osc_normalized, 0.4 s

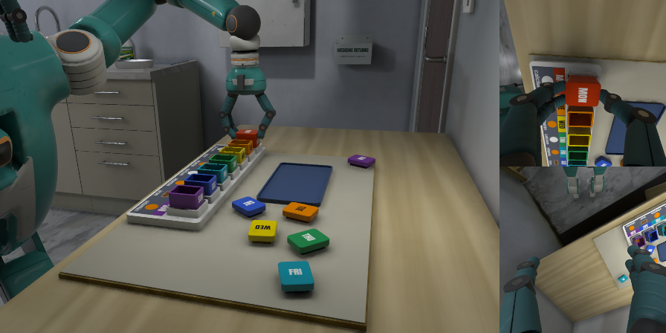R 369 -38 307, 0 0 -100, 0 100 0, 126, tips 0 -75 146, 12 74 147, -12 74 147. L 286 511 69, 1 0 -100, 89 45 1, 42, tips 0 30 145, 12 -30 146, -12 -30 146. Base. Camera 923 -162 310, -65 69 -33, 73 68 -3

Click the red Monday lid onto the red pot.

[0.000, 0.000, 0.000, 0.000, 0.000, 0.000, -1.00, 0.000, 0.000, 0.000, 0.000, 0.000, 0.000, 0.000, 0.000, 0.000, 0.000, 0.000, 0.069, 0.000, 0.000, 0.000, 0.32, 0.000, 0.160, 0.045, 0.000, -0.128, 0.027, 0.000, -0.128, 0.028, 0.000, 0.000, 0.000]
